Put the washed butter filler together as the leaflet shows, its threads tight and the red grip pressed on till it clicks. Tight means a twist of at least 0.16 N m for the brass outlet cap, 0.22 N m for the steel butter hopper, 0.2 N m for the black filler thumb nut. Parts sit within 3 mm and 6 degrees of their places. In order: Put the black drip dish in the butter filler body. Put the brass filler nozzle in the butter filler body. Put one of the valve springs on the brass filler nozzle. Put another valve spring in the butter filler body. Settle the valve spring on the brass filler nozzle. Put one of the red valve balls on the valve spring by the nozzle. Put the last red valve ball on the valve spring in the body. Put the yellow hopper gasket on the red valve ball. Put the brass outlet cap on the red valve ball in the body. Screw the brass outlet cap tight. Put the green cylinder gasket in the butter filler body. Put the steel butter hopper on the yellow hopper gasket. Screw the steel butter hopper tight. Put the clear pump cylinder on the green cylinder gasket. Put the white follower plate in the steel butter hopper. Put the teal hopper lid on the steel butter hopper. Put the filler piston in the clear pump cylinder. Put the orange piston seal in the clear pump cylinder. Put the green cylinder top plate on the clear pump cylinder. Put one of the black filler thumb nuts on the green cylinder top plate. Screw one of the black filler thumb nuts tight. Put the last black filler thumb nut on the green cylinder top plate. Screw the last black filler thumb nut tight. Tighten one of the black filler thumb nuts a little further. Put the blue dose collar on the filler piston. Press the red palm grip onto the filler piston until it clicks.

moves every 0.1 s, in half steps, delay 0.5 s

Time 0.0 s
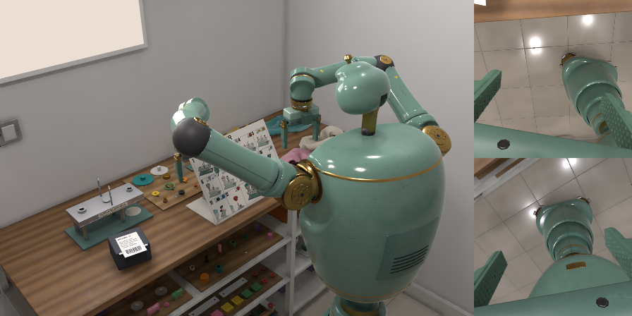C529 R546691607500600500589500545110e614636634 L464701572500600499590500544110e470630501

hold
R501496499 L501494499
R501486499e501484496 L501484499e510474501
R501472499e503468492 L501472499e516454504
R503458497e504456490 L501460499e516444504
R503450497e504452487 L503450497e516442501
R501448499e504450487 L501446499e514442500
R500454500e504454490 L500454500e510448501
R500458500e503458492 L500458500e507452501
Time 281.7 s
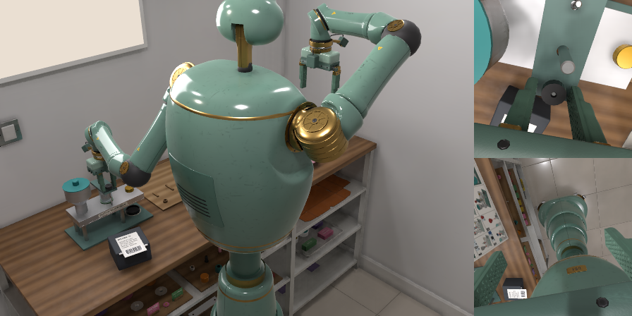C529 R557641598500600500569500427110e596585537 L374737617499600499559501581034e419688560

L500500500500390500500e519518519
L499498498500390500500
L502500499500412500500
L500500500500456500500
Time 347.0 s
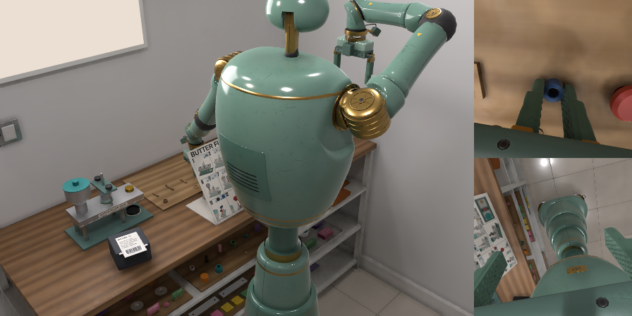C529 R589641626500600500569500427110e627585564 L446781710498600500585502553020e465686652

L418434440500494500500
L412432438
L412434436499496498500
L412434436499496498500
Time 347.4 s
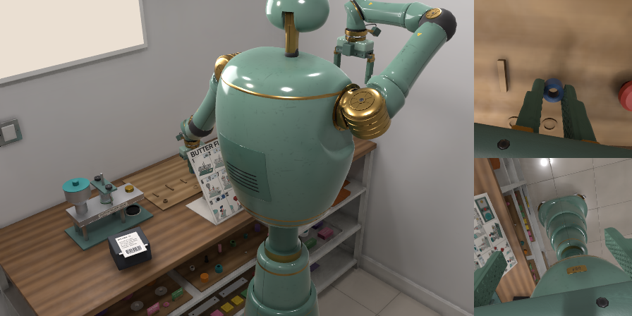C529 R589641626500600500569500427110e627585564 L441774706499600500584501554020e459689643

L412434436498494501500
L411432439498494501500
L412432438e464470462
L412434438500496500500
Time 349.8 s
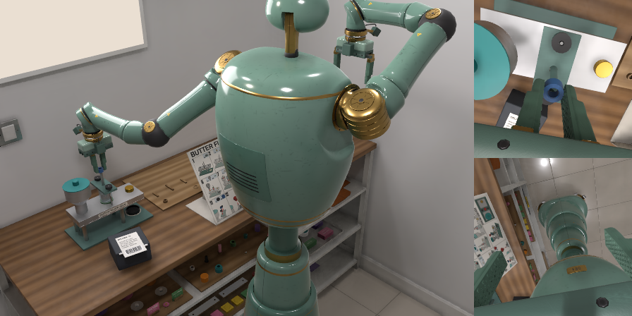C529 R589641626500600500569500427110e627585564 L367723624499600499574501567020e431669590

L502510499
L502510499
L500510500
L500510500
L500510500
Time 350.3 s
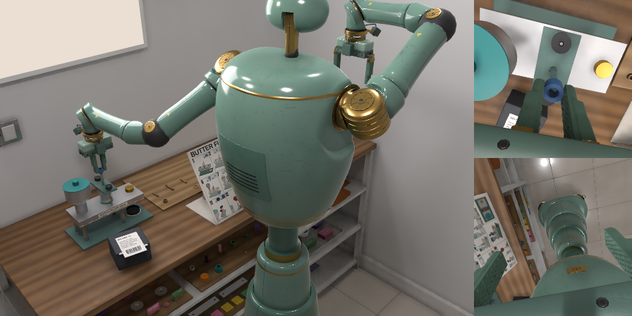C529 R589641626500600500569500427110e627585564 L367724624499600499574501567020e431669590

L500510500
L500510500
L500510500
L500510500
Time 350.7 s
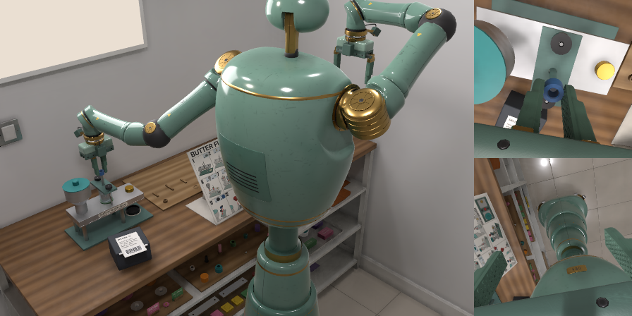C529 R589641626500600500569500427110e627585564 L367726624499600499574501567020e431670590

L500510500
L500510500
L502512499
L501512497
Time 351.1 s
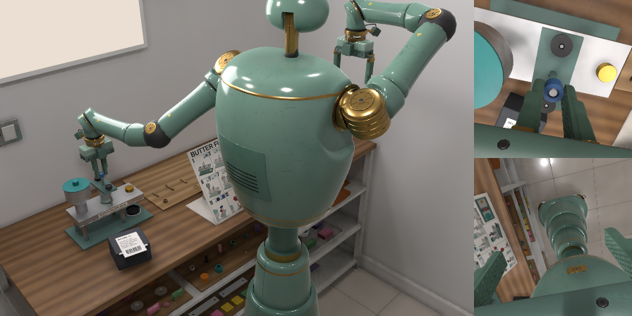C529 R589641626500600500569500427110e627585564 L367728624499600499574501567020e432671591

L499510498
L500508500
L500510500
L499510498
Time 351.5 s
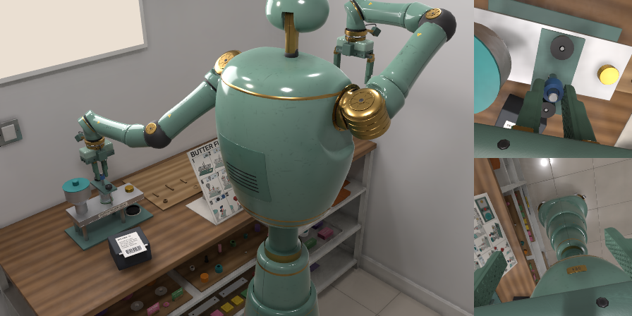C529 R589641626500600500569500427110e627585564 L367730624499600499574501567020e432671592

L500510500
L500510500
L500510500
L500510500
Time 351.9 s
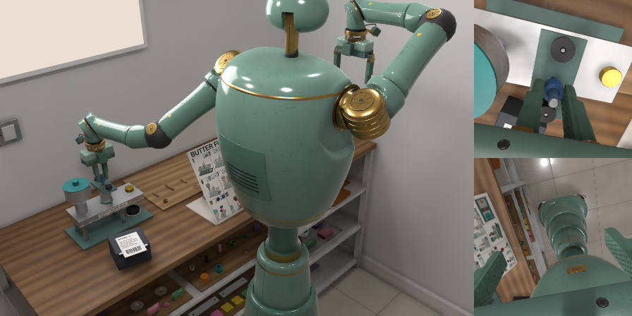C529 R589641626500600500569500427110e627585564 L367733624499600499574501567020e432672592

L500508500
L500506500
hold
hold
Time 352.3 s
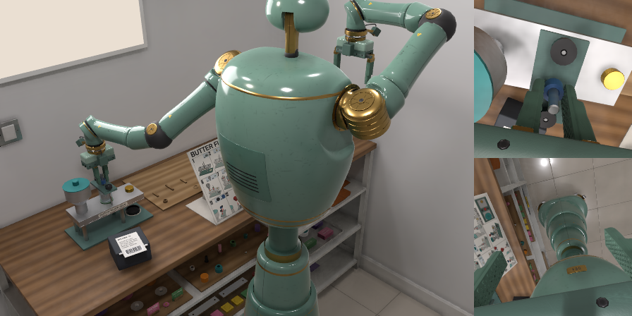C529 R589641626500600500569500427110e627585564 L367735624499600499574501567020e432672593

hold
L502502499500500500531
hold
hold
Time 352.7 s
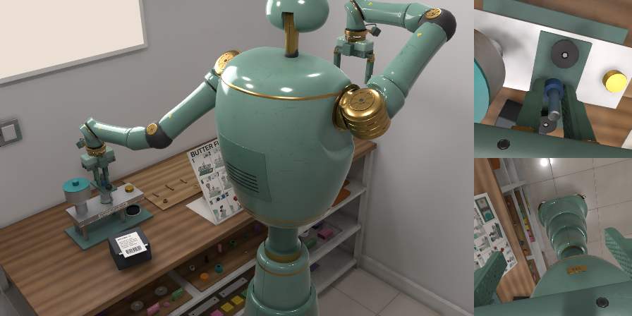C529 R589641626500600500569500427110e627585564 L367737624499600499574501567020e432673594

hold
L500488500
L500470500
L502448504
L508430507500502500500e498490483
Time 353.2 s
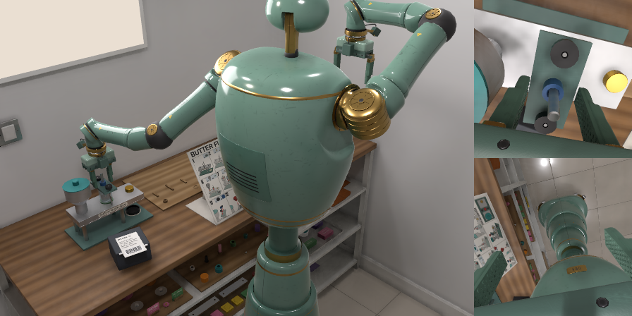C529 R589641626500600500569500427110e627585564 L367737624499600499574502567051e432673594

L522428520
L540436540501504502500
L560450561
L576466579502504499500
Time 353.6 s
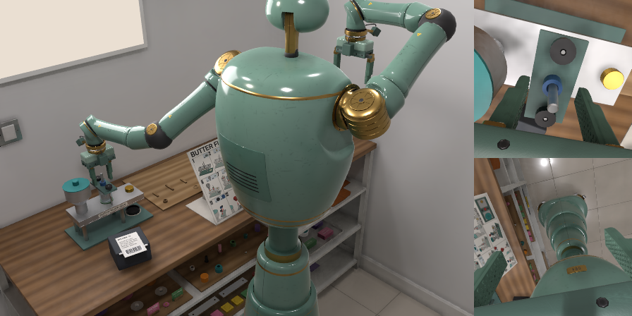C529 R589641626500600500569500427110e627585564 L367733624499600499574502567051e432672593

L589480591502504499500e504510512
L593492593502504499500e504516520
L594498595502504499500e500514530
L595500597502504499500e497510538
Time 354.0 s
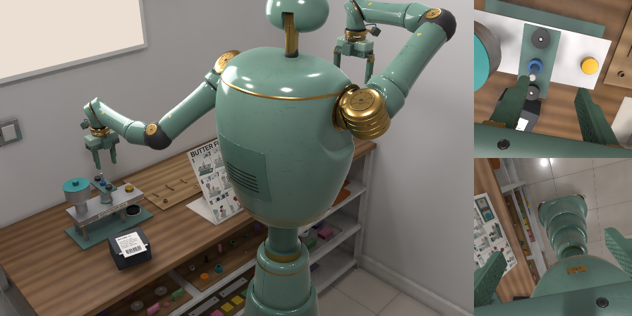C529 R589641626500600500569500427110e627585564 L375718633497600500575503566051e433671588

L595498597503504501500e495508546
L595498597503504501500e494506553
L594500595504504498500e494506562
L594502595504504498500e496504570
